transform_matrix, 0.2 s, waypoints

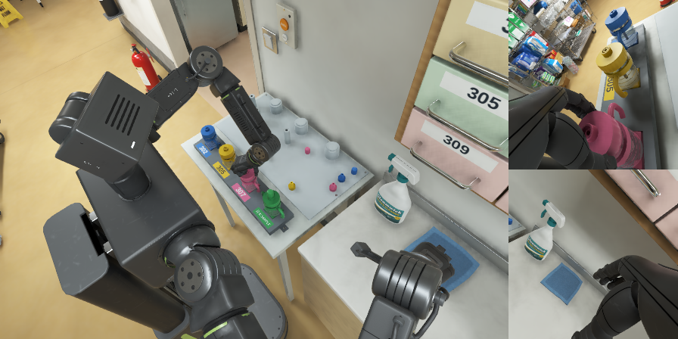R 376 -427 389, 0 0 -100, 100 0 0, 81, tips 13 -10 103, 18 89 104, 3 90 105, -11 90 102, -24 88 86. L 361 158 103, 0 -1 -100, 60 -80 1, 51, tips 13 -8 104, 20 -71 105, 5 -71 105, -8 -35 47, -18 -35 43. Base. Camera 101 -452 1009, 26 54 -80, 79 -60 -15
right matrix: 0.000 1.000 -0.002 0.376 1.000 0.000 0.001 -0.427 0.001 -0.002 -1.000 0.389; gripper: 0.081; thumb: 0.013 -0.010 0.103; index: 0.018 0.089 0.104; middle: 0.003 0.090 0.105; ring: -0.011 0.090 0.102; little: -0.024 0.088 0.086
left matrix: 0.801 0.598 0.005 0.361 0.598 -0.801 -0.008 0.158 -0.001 0.009 -1.000 0.103; gripper: 0.051; thumb: 0.013 -0.008 0.104; index: 0.020 -0.071 0.105; middle: 0.005 -0.071 0.105; ring: -0.008 -0.035 0.047; little: -0.018 -0.035 0.043
base: 0.000 0.000 0.000

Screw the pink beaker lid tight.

right matrix: 0.000 1.000 -0.001 0.376 1.000 0.000 0.000 -0.427 0.000 -0.001 -1.000 0.389
left matrix: 0.961 0.277 0.006 0.362 0.277 -0.961 -0.001 0.158 0.006 0.002 -1.000 0.104; gripper: 0.036; thumb: 0.012 -0.031 0.100; index: 0.019 -0.059 0.104; middle: 0.005 -0.059 0.103; ring: -0.008 -0.036 0.047; little: -0.018 -0.034 0.044
